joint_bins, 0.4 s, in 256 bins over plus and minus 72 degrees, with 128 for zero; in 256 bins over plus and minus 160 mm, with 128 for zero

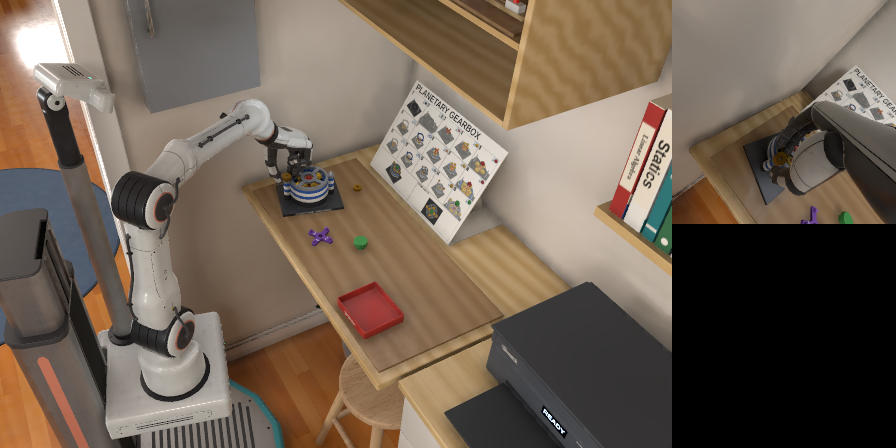R joints -52 -1 103 -29 51 11, 428 444 109, 1 -1 -100, 81 58 0, 34, tips 21 39 176, 33 94 177, 9 94 178, -14 57 93, -31 57 82. Torso joints 269. Base. Camera 215 -1037 1245, 18 73 -67, 97 -23 1

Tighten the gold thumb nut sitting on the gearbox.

140 131 125 173 129 52 64 128 128 128 128 128 128 128 128 128 128 128 128 129 127 129 128 128 128 128
